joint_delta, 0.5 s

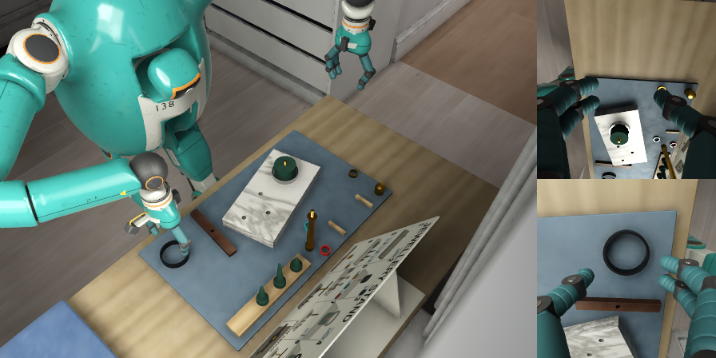R joints 66 71 -67 128 75 -81 -108, 350 -226 80, 0 0 -100, -100 0 0, 71, tips 0 -44 145, 12 43 147, -12 43 147. L joints 88 92 -73 118 -80 83 46, 398 336 222, 0 0 -100, 100 1 0, 59, tips 0 39 145, 12 -38 146, -12 -38 147. Torso joints 468. Base. Camera 916 -479 980, -45 45 -77, 73 69 -2

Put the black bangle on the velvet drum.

R486498491492482511494501t500500500i500500500m500501500 L500500500500500501501501t500500500i500500500m500499500
